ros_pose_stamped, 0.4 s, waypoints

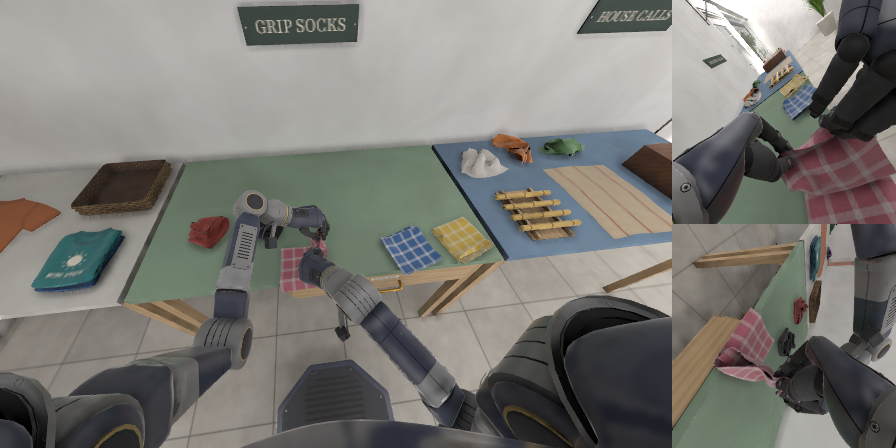R 409 -2 924, 70 -23 -67, 24 97 -8, 0, tips 13 41 125, 22 51 126, 1 50 127, -13 47 122, -28 49 109. L 511 -10 912, 4 -28 -96, -12 95 -29, 0, tips 15 -37 124, 21 -51 126, 9 -51 127, -12 -47 122, -28 -49 110. Base. Camera 108 -9 1491, 61 -7 -79, -12 -99 0
right_pose: {position: {x: 0.4086, y: -0.0016, z: 0.9237}, orientation: {x: 0.096, y: 0.910, z: -0.087, w: 0.394}}
right_gripper: {position: 0.0000}
right_thumb: {thumb_x: 0.0129, thumb_y: 0.0411, thumb_z: 0.1246}
right_index: {index_x: 0.0217, index_y: 0.0508, index_z: 0.1258}
right_middle: {middle_x: 0.0014, middle_y: 0.0497, middle_z: 0.1268}
right_ring: {ring_x: -0.0128, ring_y: 0.0471, ring_z: 0.1217}
right_little: {little_x: -0.0275, little_y: 0.0491, little_z: 0.1092}
left_pose: {position: {x: 0.5114, y: -0.0104, z: 0.9117}, orientation: {x: -0.060, y: 0.988, z: -0.145, w: 0.010}}
left_gripper: {position: 0.0000}
left_thumb: {thumb_x: 0.0150, thumb_y: -0.0369, thumb_z: 0.1243}
left_index: {index_x: 0.0212, index_y: -0.0513, index_z: 0.1259}
left_middle: {middle_x: 0.0087, middle_y: -0.0509, middle_z: 0.1272}
left_ring: {ring_x: -0.0123, ring_y: -0.0473, ring_z: 0.1220}
left_little: {little_x: -0.0279, little_y: -0.0491, little_z: 0.1095}
base: {forward: 0.0000, left: 0.0000, turn_left: 0.000}

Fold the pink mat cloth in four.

right_pose: {position: {x: 0.4093, y: -0.0431, z: 0.9229}, orientation: {x: 0.193, y: 0.903, z: -0.021, w: 0.384}}
right_thumb: {thumb_x: 0.0191, thumb_y: 0.0751, thumb_z: 0.1071}
right_index: {index_x: 0.0189, index_y: 0.0312, index_z: 0.1172}
right_middle: {middle_x: 0.0055, middle_y: 0.0375, middle_z: 0.1202}
right_ring: {ring_x: -0.0128, ring_y: 0.0479, ring_z: 0.1217}
right_little: {little_x: -0.0277, little_y: 0.0499, little_z: 0.1092}
left_pose: {position: {x: 0.5129, y: -0.0472, z: 0.9116}, orientation: {x: -0.060, y: 0.993, z: -0.104, w: 0.009}}
left_thumb: {thumb_x: 0.0194, thumb_y: -0.0695, thumb_z: 0.1089}
left_index: {index_x: 0.0191, index_y: -0.0315, index_z: 0.1168}
left_middle: {middle_x: 0.0049, middle_y: -0.0377, middle_z: 0.1203}
left_ring: {ring_x: -0.0122, ring_y: -0.0472, ring_z: 0.1219}
left_little: {little_x: -0.0278, little_y: -0.0491, little_z: 0.1095}
base: {forward: -0.0001, left: 0.0001, turn_left: 0.000}
